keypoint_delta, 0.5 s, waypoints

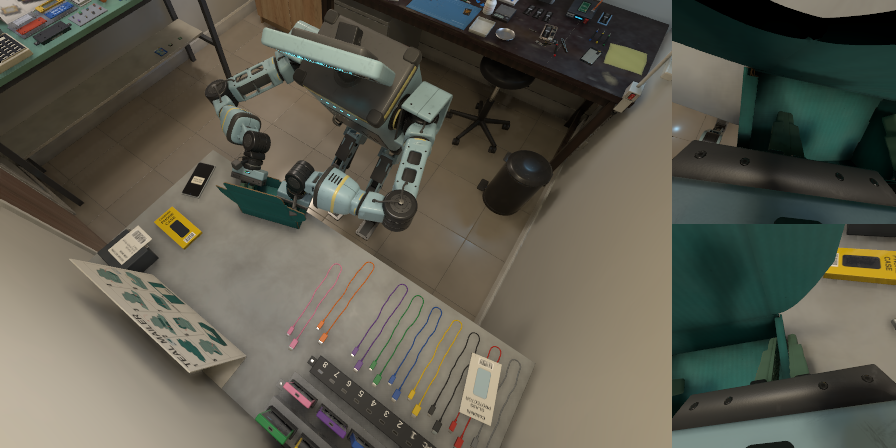R -329 993 579, -29 67 -69, -95 -10 30, 13. L -165 1017 552, -25 97 -4, -92 -23 31, 0. Base. Camera 1883, -1 90 44, 100 1 0

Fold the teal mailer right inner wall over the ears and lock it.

R499525495494505506502505504 L498508501498499502506501499 B500500500
